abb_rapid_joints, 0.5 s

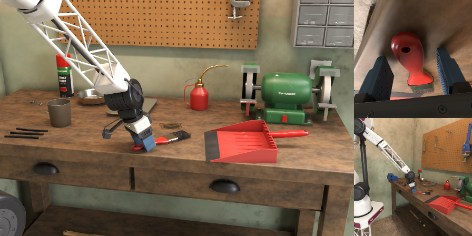R joints -23 -27 55 109 -20 25 -140, 555 199 20, 36 -1 -93, 0 100 -1, 60. Camera -22 -847 551, 52 78 -35, 83 -56 0
MoveAbsJ [-23.2,-27.2,55.2,109.0,-20.0,25.1,-140.1], vmax, fine, tool0;
g_MoveTo 60.1;

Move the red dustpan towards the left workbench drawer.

MoveAbsJ [-17.8,-25.4,49.0,108.1,-9.5,30.1,-148.9], vmax, fine, tool0;
